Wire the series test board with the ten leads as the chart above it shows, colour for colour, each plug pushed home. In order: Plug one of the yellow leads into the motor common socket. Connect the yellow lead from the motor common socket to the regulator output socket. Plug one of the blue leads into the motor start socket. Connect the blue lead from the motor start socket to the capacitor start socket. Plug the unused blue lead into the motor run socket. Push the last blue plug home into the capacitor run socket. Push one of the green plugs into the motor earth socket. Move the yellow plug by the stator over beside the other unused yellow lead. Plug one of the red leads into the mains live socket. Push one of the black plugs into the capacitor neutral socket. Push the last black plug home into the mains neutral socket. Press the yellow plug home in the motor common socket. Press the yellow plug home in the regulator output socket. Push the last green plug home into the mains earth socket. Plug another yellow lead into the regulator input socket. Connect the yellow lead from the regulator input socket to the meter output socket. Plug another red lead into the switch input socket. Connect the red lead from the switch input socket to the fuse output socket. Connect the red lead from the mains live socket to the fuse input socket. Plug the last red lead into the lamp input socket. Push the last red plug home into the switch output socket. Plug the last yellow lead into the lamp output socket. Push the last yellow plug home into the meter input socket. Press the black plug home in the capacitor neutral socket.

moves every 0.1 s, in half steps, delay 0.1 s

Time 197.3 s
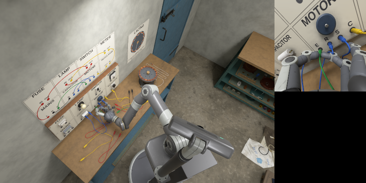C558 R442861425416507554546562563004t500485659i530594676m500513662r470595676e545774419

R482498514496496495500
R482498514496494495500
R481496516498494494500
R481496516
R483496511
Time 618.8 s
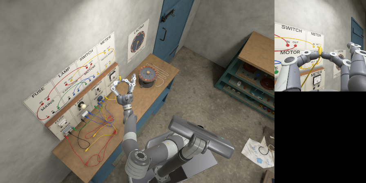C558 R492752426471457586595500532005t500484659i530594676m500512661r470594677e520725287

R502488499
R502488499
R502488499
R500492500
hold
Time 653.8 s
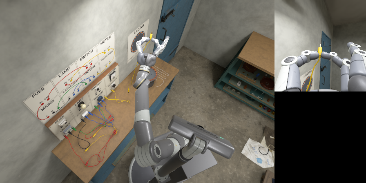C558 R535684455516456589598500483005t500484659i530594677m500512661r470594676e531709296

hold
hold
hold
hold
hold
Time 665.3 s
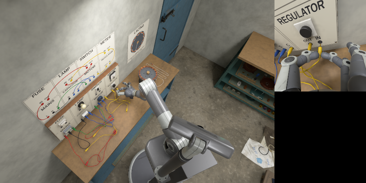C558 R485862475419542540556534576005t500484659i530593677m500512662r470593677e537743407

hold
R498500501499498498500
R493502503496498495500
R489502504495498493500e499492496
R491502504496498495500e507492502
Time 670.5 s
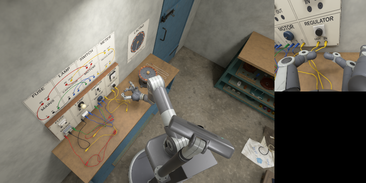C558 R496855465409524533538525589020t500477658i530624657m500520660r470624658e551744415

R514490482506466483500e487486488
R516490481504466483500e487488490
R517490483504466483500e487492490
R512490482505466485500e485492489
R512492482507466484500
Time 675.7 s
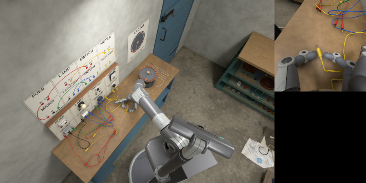C558 R505889438460569440411487544020t500478658i530624657m500520660r470625657e528774408

Rm500495500
Rt500503500m500495500
Rt500503500m500495500
Rt500500501m500499500
Rt500505497i500497502m500491495r500498501
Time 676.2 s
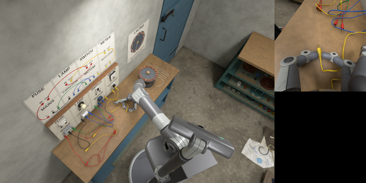C558 R505889438460569440411487544007t500483658i530624657m500513660r470625657e528774408

Rt500511493i500493506m500482489r500495504
Rt500515490i500492506m500476484r500493506
Rt500513492i500492506m500480488r500492506
R500496500t500513492i500492506r500492506
R500490500t500515491i500492505m500478487r500492506
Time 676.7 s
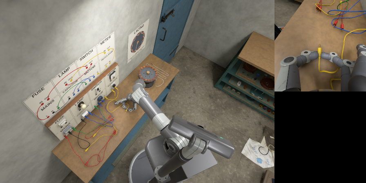C558 R505889438460569440411486544005t500483658i530615664m500512659r470619662e528774408

R502486499t500517489i500492505m500476484r500492506
R502484499t500516491i500492505m500477486r500492505
R500486500t500513493i500492505m500482490r500492505
Rt500509495i500492505m500487493r500492505e493500494
Ri500491504r500492505
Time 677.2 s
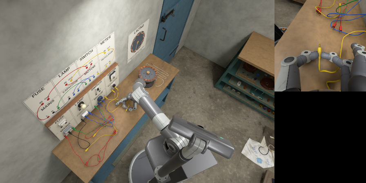C558 R505886438460569440411486544005t500484659i530603672m500512660r470607670e528771408

Ri500492504r500492505
Rr500494503
hold
hold
R502488499t500511493i500501500m500484491r500498501
R503474497t500512492m500482489
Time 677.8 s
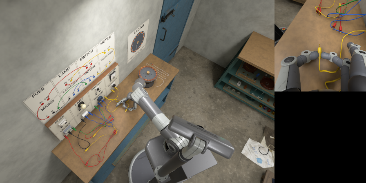C558 R505886438460569440411487544005t500483659i530594677m500512660r470598675e527771407

R503454497t500512493i500499500m500483490r500497501
R505436496t500509495i500499500m500487493
R507424495t500510494m500485492
R509418494
R509414494t500512493m500483490
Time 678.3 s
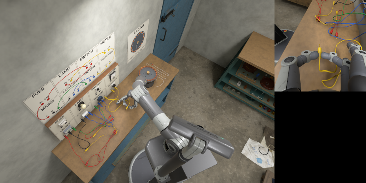C558 R507872437460569440411486544005t500484659i530594677m500512661r470594677e527759405

R507416495t500513492m500481488e505438481
R507416495t500515491m500478486e505444481
R507420495t500516489m500476484
R509436496496504501500t500517488m500474482
R508456499496512501500
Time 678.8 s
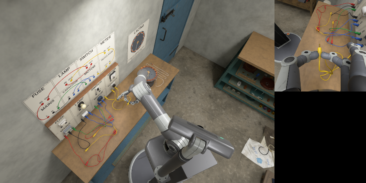C558 R509848436460569440411486544005t500484659i530594677m500512661r470594677e528741399

R510488503496520500500
R509514507494528500500t500515490i500499500m500479486r500499500
R508528510494532502500t500511493i500496501m500484490r500496501
R510534509494534502500t500510494i500498501m500485492r500498501
R510538509494536502500t500512493i500501500m500483490r500501500
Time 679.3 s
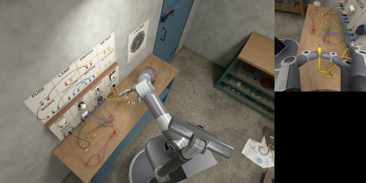C558 R511846437447567447423488562005t500484659i530592677m500512661r470592677e532736399

R510536509494536502500t500513492m500481488e504512511
R508528510496536501500t500515490i500502499m500478486r500502499
R506516509497536503500t500514491m500479487
R501496508495536504500m500478486
R497480510494536502500m500479487
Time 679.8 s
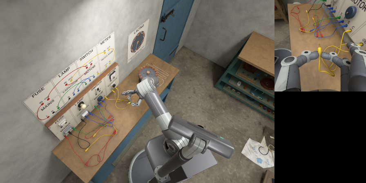C558 R512854440430563465449490585005t500484659i530594677m500512661r470594677e535738402

R495470510496536501500t500515490m500478486
R493466509497536503500t500516489m500476484e506460476
R493464509498534505500t500518488m500474482e505462474
R494464511495534504500t500516489m500476484e506460472
R494464511495534504500t500513491i500498501m500481488r500498501
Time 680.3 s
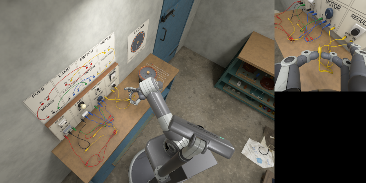C558 R511846444420559489481493598005t500484659i530594676m500512661r470594676e537728397

R493464509498536505500t500512492m500482489
R493464509498536505500m500483489
R493464509498534505500i500501500m500482489r500501500
R493464509498534507500t500514491m500480487e502462461
R491464510498536507500t500515490m500477485
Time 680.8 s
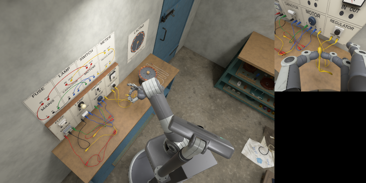C558 R509836447418556515516496599005t500484659i530593677m500511661r470593677e540716388

R489462511500536504500t500517489m500475483
R490458513500536504500t500518488m500474482
R489458515500534506500
R486462520501532504500e497472449
R478474530501526502500e488488464
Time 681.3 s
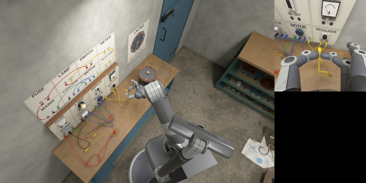C558 R506825451425552541548499588005t500484660i530594677m500511661r470594677e542705375

R467490543501518502500e482506486
R456504558501510502500e473524508
R450512565e468534521
R450514558e469536525
R452514549e473534519
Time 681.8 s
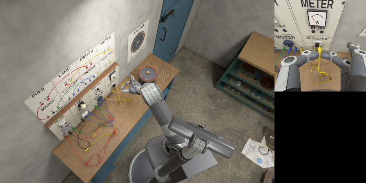C558 R496823465431550552560500580005t500484660i530594677m500511661r470594677e536707373

R457510538e477528513
R464508529
R473506519
R485504510
R493500505t500516489m500476484
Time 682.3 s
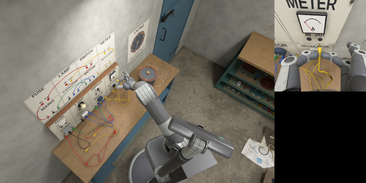C558 R485826475431550552560500580005t500484660i530594677m500511661r470594677e530714377

R499500503t500513491i500498500m500481488r500498501
Rt500509494i500497501m500486492r500497501
Ri500499500m500487493r500498500
Ri500501500r500500499
Ri500502499m500487492r500502499
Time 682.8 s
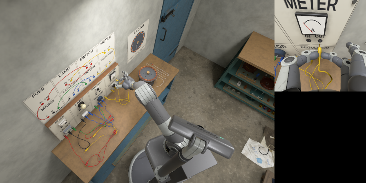C558 R484826475431550552560500580005t500484659i530592677m500512661r470591678e530715377

hold
hold
R498500501
R495500504
R494500507
R495502509
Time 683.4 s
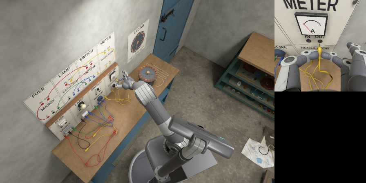C558 R483826476431550552560500580005t500484659i530593677m500512661r470593677e530715377

R494500507
R493500505500502500500
R491498506
R491500506
R494500507
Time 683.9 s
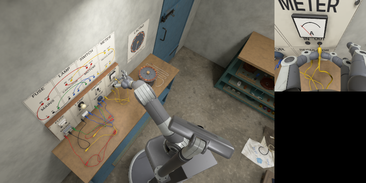C558 R481826478431550553561500579005t500484659i530594677m500512661r470593677e529716377

hold
R500498500503500501500
R500498500505500507500
R499498498506498510500
R501498497509498512500i500501500m500486492r500501500e494514513
